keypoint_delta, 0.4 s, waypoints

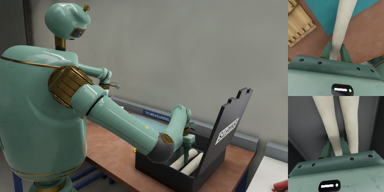R 195 485 795, 10 99 -9, 75 -14 -64, 28. L -239 383 1211, 0 100 0, 8 0 -100, 28. Base. Camera 509, 1 24 97, 100 -4 0

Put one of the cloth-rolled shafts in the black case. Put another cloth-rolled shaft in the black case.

R499498500507499494494501506 L500498500499500509500500490
